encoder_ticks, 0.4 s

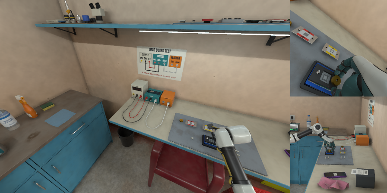R joints 14 28 98 10 -78 30, 501 -428 51, 0 0 -100, 89 -46 0, 30, tips 14 24 124, 24 69 125, 6 70 126, -10 39 64, -22 40 58. Torso joints 412. Base. Camera 83 -1 653, 82 4 -56, 4 -100 0
2208,2362,3161,2157,1158,2389,30,14,24,124,24,69,125,6,70,126,-10,39,64,-22,40,58,412,0,0,2048

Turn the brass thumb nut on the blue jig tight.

2209,2362,3157,2157,1161,2389,25,15,28,124,24,65,125,6,65,125,-10,40,65,-21,39,60,412,0,0,2048
